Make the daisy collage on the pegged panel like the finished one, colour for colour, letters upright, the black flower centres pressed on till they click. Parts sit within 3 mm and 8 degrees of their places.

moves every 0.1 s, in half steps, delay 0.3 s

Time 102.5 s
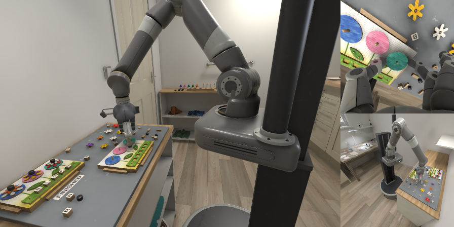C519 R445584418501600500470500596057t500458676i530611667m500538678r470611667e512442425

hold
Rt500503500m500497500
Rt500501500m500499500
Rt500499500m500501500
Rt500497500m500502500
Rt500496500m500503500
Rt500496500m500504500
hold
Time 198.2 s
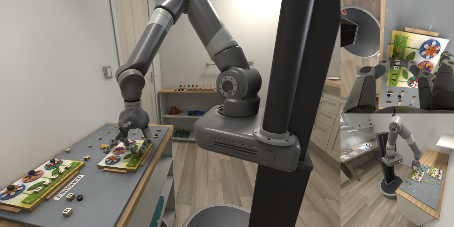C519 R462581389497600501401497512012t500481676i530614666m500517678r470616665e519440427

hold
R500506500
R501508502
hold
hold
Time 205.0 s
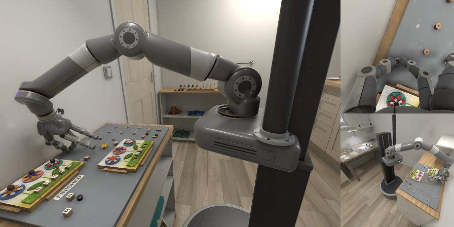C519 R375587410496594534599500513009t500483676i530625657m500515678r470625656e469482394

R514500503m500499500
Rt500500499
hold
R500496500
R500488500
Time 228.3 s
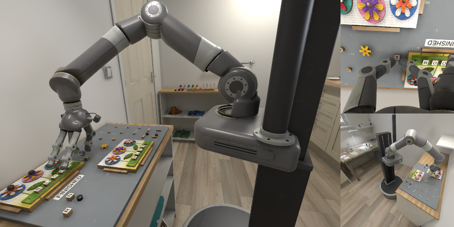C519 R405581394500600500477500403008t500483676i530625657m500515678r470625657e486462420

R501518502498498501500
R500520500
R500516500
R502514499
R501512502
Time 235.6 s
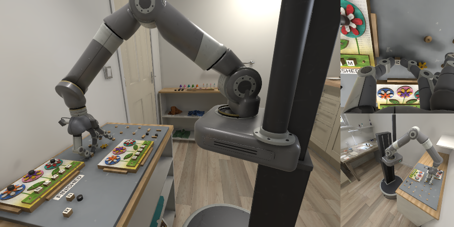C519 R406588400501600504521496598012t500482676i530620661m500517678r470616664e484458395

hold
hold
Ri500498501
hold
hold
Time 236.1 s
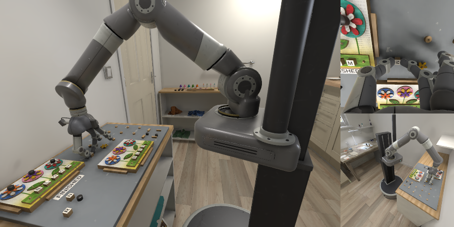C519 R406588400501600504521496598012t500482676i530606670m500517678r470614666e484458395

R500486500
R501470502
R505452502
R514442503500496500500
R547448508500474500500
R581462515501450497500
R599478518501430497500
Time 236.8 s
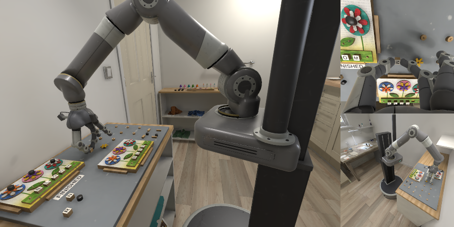C519 R407580400500600504521496598012t500482676i530606670m500517678r470614666e486455395

R604492518499418498500
R602500519499416498500
R600500520499416498500
R601500517499414498500
R599500518499416498500
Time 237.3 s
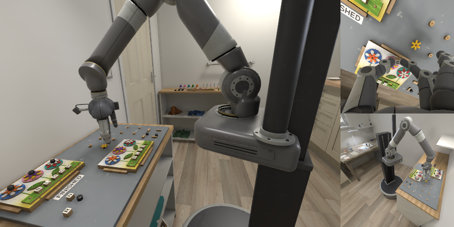C519 R430573404498600504463496593012t500482676i530606670m500517678r470614666e504440399

R593504519499428498500
R581510517499442498500
R564520512501458497500
R545528509501474497500
R526530504499488498500
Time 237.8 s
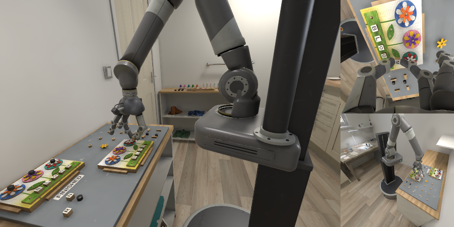C519 R459574409496600501407496538012t500482676i530606670m500517678r470614666e526430404

R512524502
R504514500500500500500
hold
hold
hold
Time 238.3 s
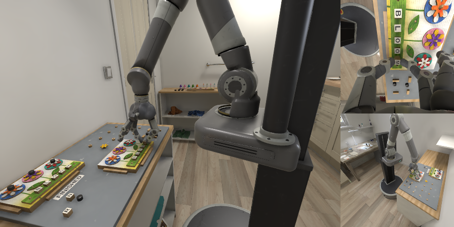C519 R466581410496600501403496526012t500482676i530606670m500517678r470614666e525431406

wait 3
R498500501
R498502501
R500504500
R500506500
R500508500
R500510500
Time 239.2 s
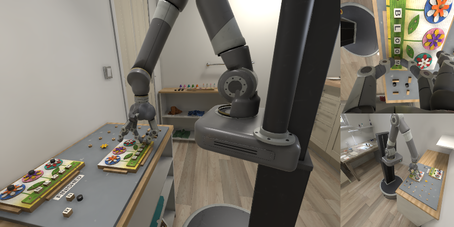C519 R466581410496600501403496526012t500482676i530606670m500517678r470614666e525431406

hold
hold
hold
Rt500503499m500496499
Rt500501500m500499500
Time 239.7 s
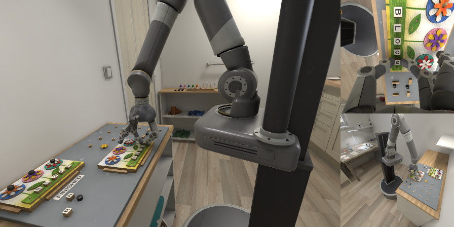C519 R466583410496600501403496526012t500482676i530606670m500517678r470614666e523431406

Rt500499500m500501500
Rt500498500m500502500
Rt500496500m500503500
Rt500496500m500504500
Rt500496500i500505497m500502500r500503498
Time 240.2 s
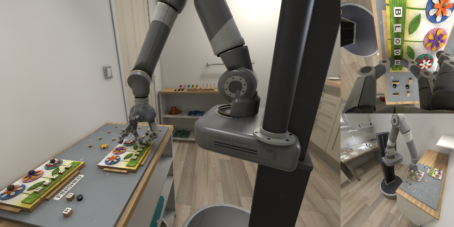C519 R466583410496600501403496526014t500481676i530606670m500518679r470614666e523431406

Ri500512492r500506495
Ri500513491r500506495
Ri500511492
Ri500508494r500505496
Rt500500499i500505496r500505496
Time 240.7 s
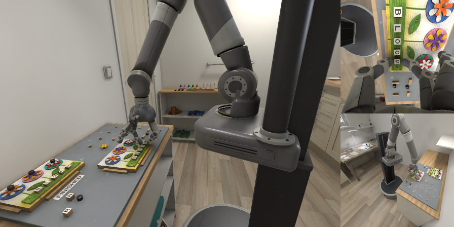C519 R466583410496600501403496526022t500476676i530614665m500522679r470617664e523431406

Rr500505496
R500494500r500504496
R500484500i500501499
R500470500
R500460500
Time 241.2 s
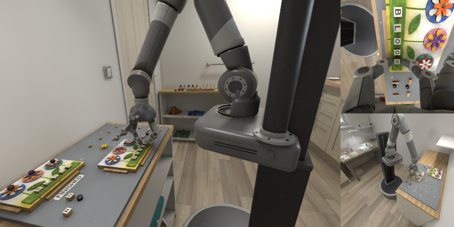C519 R466583410496600501403496526022t500476676i530624658m500522679r470622659e523431406

R500462500
R502472499
R500486500
Ri500502498
R500500500
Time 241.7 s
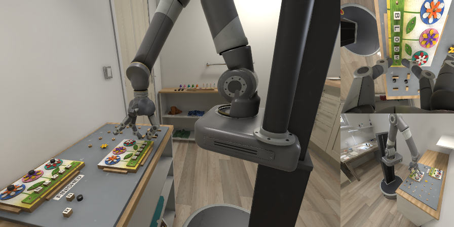C519 R466574410496600501403496526022t500476676i530623658m500522679r470624657e531428403

hold
Rt500500501
Rt500490504m500510503
Rt500468508m500532506
Rt500446504m500554503
Rt500447498m500556496
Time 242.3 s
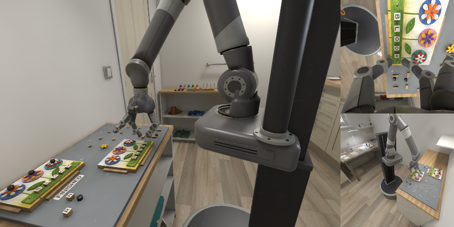C519 R466573410496600501403496526023t500476676i530623659m500522679r470624657e531428403

Rt500459492m500538493
Rt500477493
hold
hold
R504500520500496500500t500502499i500502498m500496500
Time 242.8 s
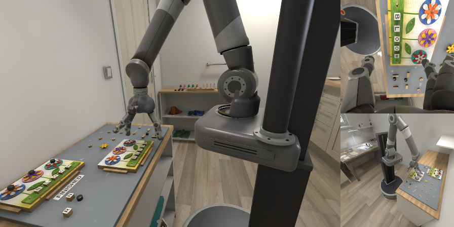C519 R466573410496600501403496526143t500418680i530623659m500585680r470624657e531428403

R511500541501492502500t500511499m500488500
R517500560502488504500m500489500
R522500576500482504500t500510499m500490499
R524500592500474504500t500508499m500490499
R526506600501470506500t500507500m500489500
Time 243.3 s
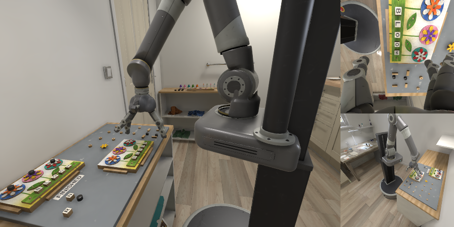C519 R467573414496600501403496523148t500413677i530622659m500584679r470624657e532428404

R526520591501476506500t500507500m500488500
R521534574502482504500t500507500m500488500
R512546543t500507500m500488500e481520552
R505552515t500508500m500488500
R501542502t500508500m500488500
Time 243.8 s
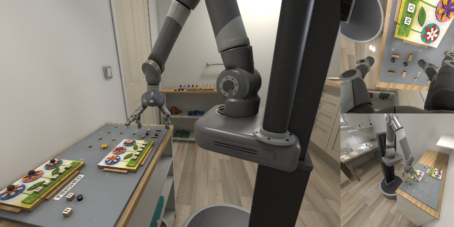C519 R474575438490600499400490501117t500426676i530622659m500566678r470624657e536429412

R499528498t500509500m500488495
R499514498t500509500m500488489
Rt500510500m500487483
Rt500510500m500489488
Rt500510499m500490493
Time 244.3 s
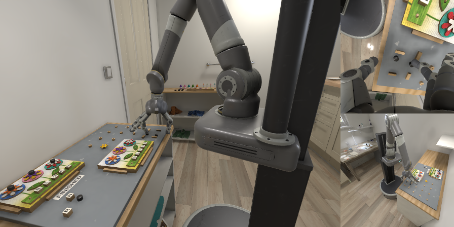C519 R475587443490599500401490497087t500437676i530622659m500547677r470624657e530434423

Rt500511492m500490498
Rt500512487m500494499
Rt500512484m500495500
Rt500511488m500496500
Rt500509494
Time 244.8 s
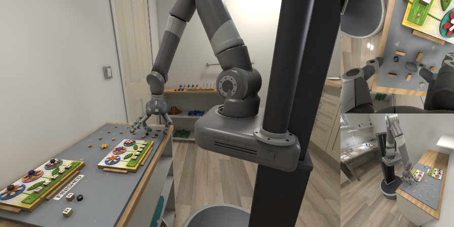C519 R475587443490599500401490497053t500452674i530622659m500528660r470624657e529434423

Rt500507498
Rt500505500
Rt500505501
Rt500503500i500502498m500498499r500499501
Rt500503499i500499501m500496498r500494505
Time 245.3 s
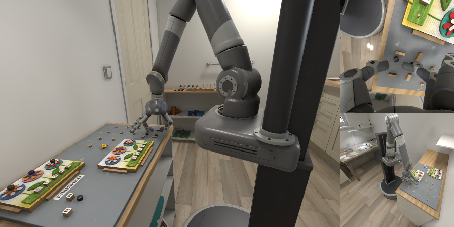C519 R475587443490599500401490497030t500469657i530622659m500522660r470624657e529434423

Rt500501500i500503497m500499500r500501500
Rt500502499i500501499m500498499r500497502
Rt500502500i500504496m500502501r500503498
Ri500505496
Rt500501501
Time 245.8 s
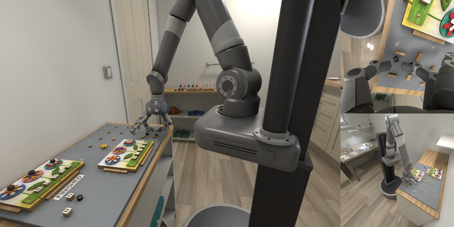C519 R475587443490599500401490497023t500474657i530621660m500520659r470622659e529434423

Ri500503497
hold
Rr500501499
hold
R502506499500498500500
R502516499r500502498
R502524499
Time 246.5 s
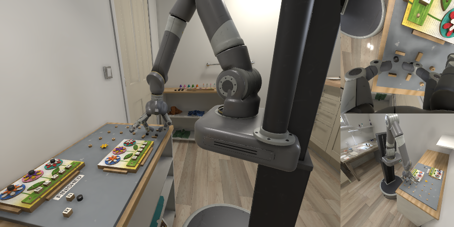C519 R475587443490599500401490497023t500475658i530625657m500521660r470623658e529434423

R500524500
R500520500
R500514500501500502500
R500510500
hold
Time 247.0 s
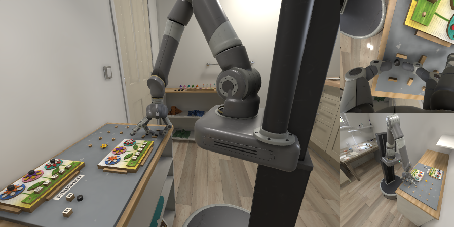C519 R476592443490600500401490496023t500475658i530625657m500521660r470623659e526436425

hold
Rt500500501r500502498
Rt500504501m500496501
hold
Rt500504501m500495500
Rt500503501m500494500
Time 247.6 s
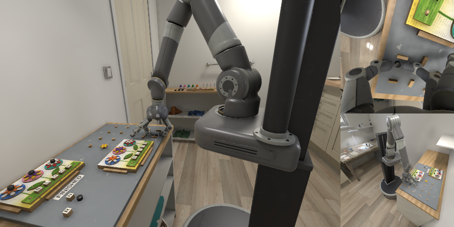C519 R476594443490599500401490496022t500476657i530625657m500521660r470622659e525437426

Rt500503501m500494500
Rt500499500i500499501m500498499r500502498
Rt500499499i500494505m500498497r500499500
Ri500493506r500498502
Rt500502500i500492506m500496499r500498502
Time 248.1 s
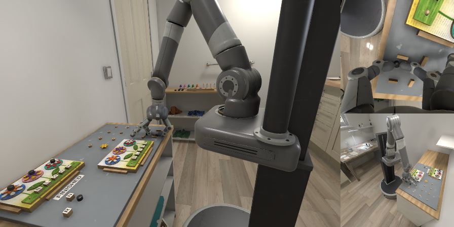C519 R476593443490599500401490496012t500481658i530625657m500516661r470622659e525437426

Ri500492506
hold
Ri500496503r500499501
hold
hold
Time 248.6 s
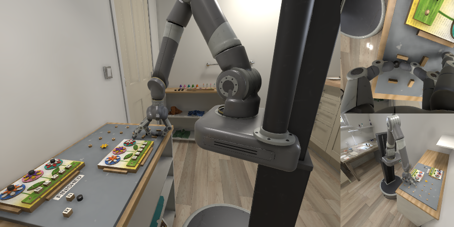C519 R476594443490599500401490496012t500480657i530614665m500515661r470618663e525437426

hold
hold
Ri500499501m500497498
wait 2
R500488500
R499472498
R497454497
R491444493
R467448473
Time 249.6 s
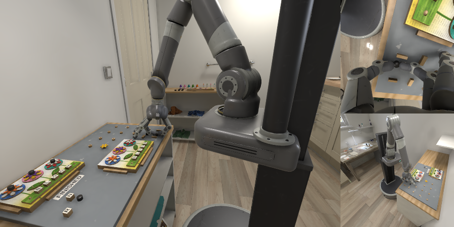C519 R476592443489599500401489496012t500480658i530611668m500515660r470617664e525436426

R442460451
R424478435
R420492432
R427500436
R434504444
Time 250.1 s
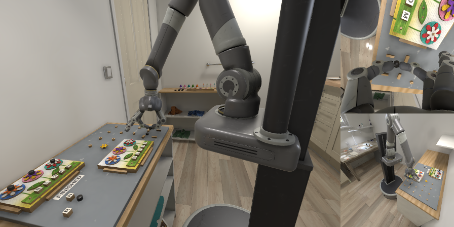C519 R466579436489599500401489496012t500480658i530611668m500515660r470617664e531431417

R445508454
R459512465
R473514479
R486516487
R495510493
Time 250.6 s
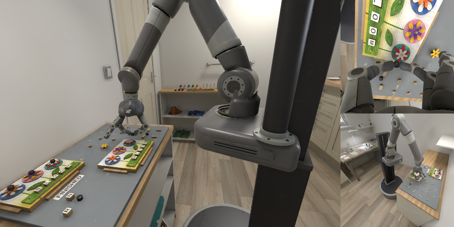C519 R448580420490599500401490496012t500480658i530611668m500515660r470617664e519435413

hold
hold
R500500500
hold
hold
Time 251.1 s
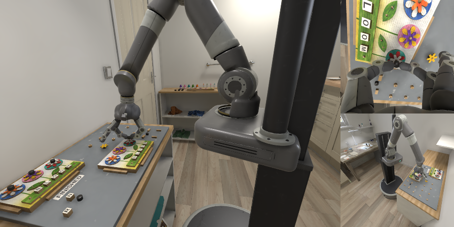C519 R445583418490599500401490496012t500480658i530611668m500515660r470617664e514437413

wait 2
R500502500
R500504500
R500506500
R500506500
R500506500
R500508500
R500508500
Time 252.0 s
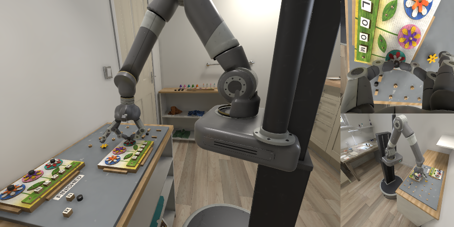C519 R445584418489599500401489496012t500480658i530611668m500515660r470617664e514437413

Rt500502498m500498499
hold
hold
Rt500501500m500499500
Rt500500501
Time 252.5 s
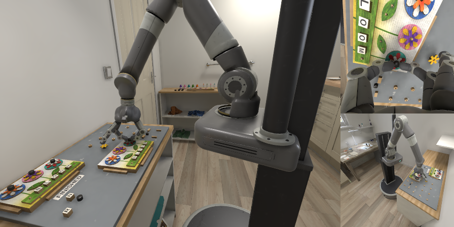C519 R445585418489599500401489496012t500480657i530611668m500515660r470617664e512438413

Rt500498501m500501500
Rt500497500m500503499
Rt500496500m500504500
Rm500503500
Rt500499500i500506496m500503500r500503497
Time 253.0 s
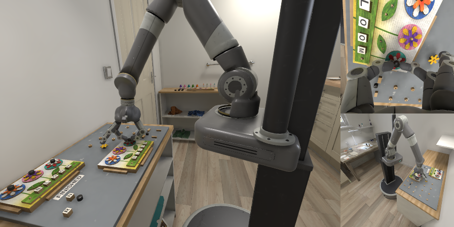C519 R445585418489599500401489496015t500479658i530611668m500517660r470617664e512438413

Ri500510493r500505495
Ri500510492r500505496
hold
R500498500i500505496
R500492500i500505496r500505495
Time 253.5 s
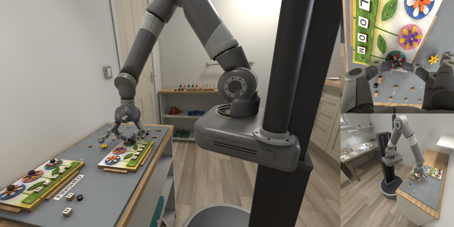C519 R445585418489599500401489496021t500476658i530618663m500521660r470616664e512438413

R500482500499500494500
R502472499499500483500r500504496
R500472500500500480500i500502498r500503497
Rr500503497
hold
